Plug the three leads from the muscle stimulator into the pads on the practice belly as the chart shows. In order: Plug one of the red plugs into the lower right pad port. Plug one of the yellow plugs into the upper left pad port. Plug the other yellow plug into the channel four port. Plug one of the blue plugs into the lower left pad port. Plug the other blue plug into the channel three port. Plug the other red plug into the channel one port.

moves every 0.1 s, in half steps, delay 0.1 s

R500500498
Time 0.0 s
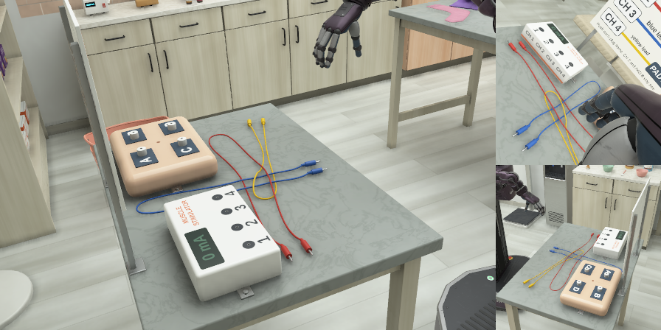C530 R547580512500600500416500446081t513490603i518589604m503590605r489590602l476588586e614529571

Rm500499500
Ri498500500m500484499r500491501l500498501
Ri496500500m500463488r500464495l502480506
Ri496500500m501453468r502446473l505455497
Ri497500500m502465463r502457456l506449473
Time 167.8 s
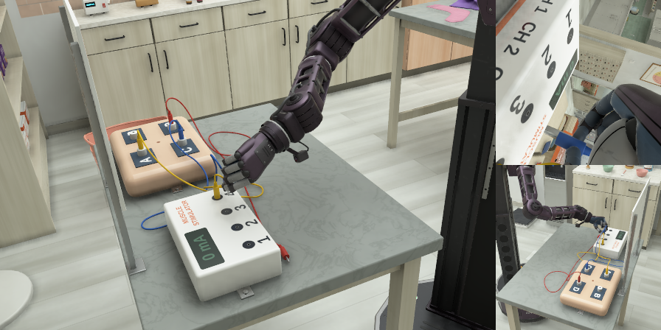C530 R477613441412545514484500401002t516527590i516545592m505538552r491536547l482535543e543575517

Rt501507497i502492496
Rt501505498i501494497
Ri499493496
Ri497493495
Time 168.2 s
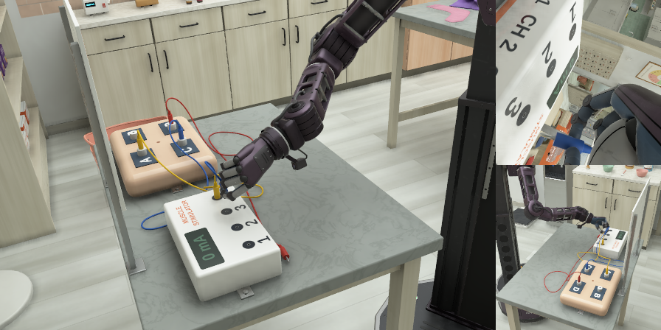C530 R476613440411542515484500401003t516526590i519545592m505538552r491536547l482535543e543576516

hold
hold
R501508496502500498500
R501516492503500496500
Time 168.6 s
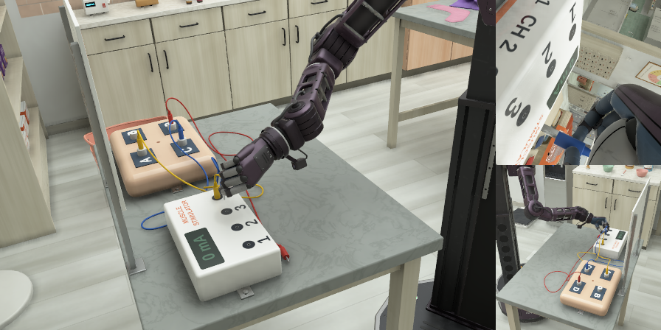C530 R476613440411543515484500401003t516526590i516545592m505538552r491536547l482535543e543576516

R501524492503500494500
R503524492t499507497i501492495
R503522496
R502518498
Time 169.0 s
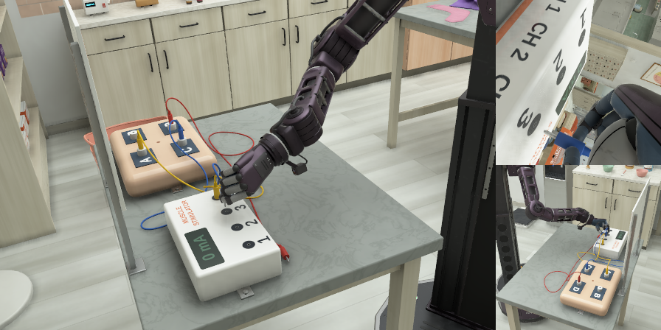C530 R476618438412545515484502401003t516526590i516545592m505538552r491536547l482535543e544578513

R502514500
R502510500
Rt501508497i502491495
R502506500t501509496i502489494
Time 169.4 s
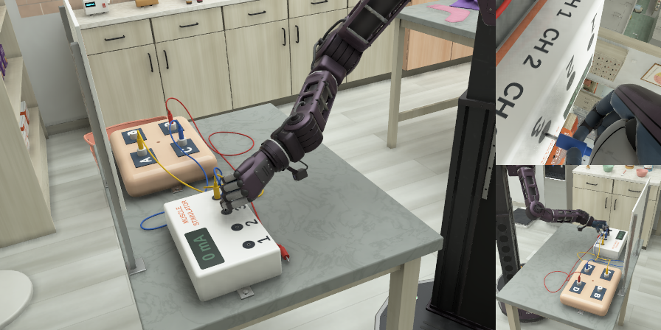C530 R476620438412545515484502401003t514527590i516545592m505538552r491536547l482535543e545578512

Rt502511495i503488493
Rt502512495i503487492
Rt502514494i503486491
R500500500t503515493i504485490
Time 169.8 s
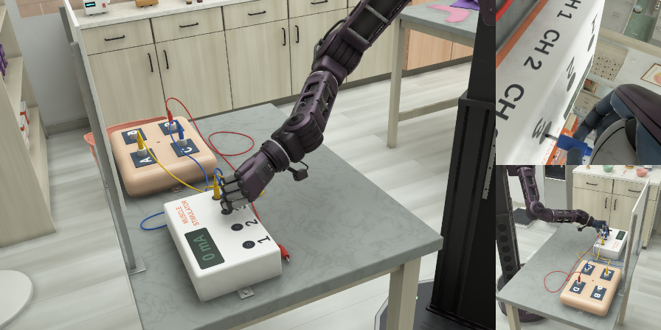C530 R477620438412545515484502401002t514527590i516545592m505538552r491536547l482535543e545578512

R500490500
R500480500
R502472500t502513493i503486491
R504476501t501509496i502490494
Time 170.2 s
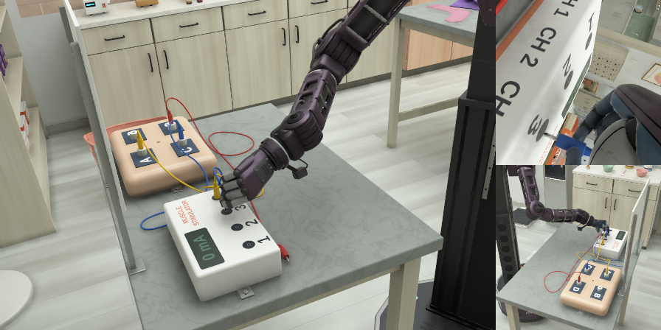C530 R476618438412545515484502401002t515527590i516545592m505538552r491536547l482535543e544577514

Rt501507497i502492496
hold
R500500498i500492495
Rt501508496
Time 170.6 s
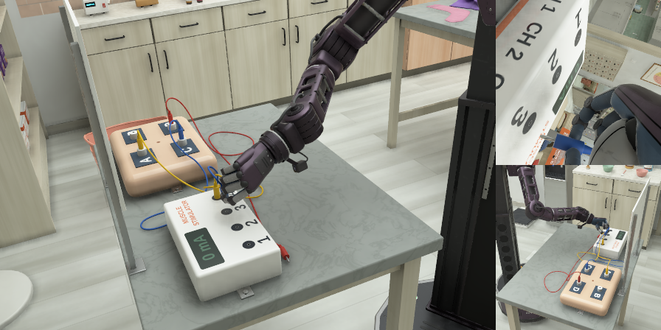C530 R477616439412545515484502401003t514526591i521544593m505538552r491536547l482535543e543576514

hold
hold
R502500498498500502500
R502500500493500505500
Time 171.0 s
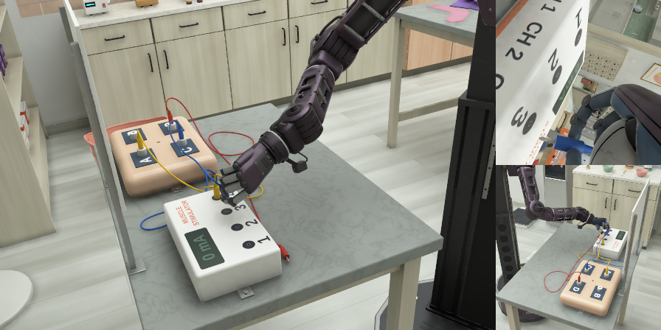C530 R476616438412545515484502401003t514526591i520544592m505538552r491536547l482535543e543577514

R502500500484500510500t503508496i497492494
R502500500478500513500
R502502498475500516500t501508496i497492495
R502502498473500518500e559540485
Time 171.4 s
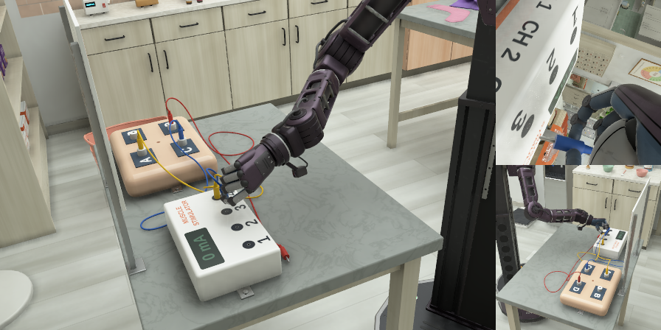C530 R476616438409541511484490402003t514526591i520544592m505538552r491536547l482535543e550582513

R504504501473500518500t501509496
R504504501475500516500t502511495i496491494
R504506501484500514500t503512494i497490494
R502502498489500508500t503511495i497491494
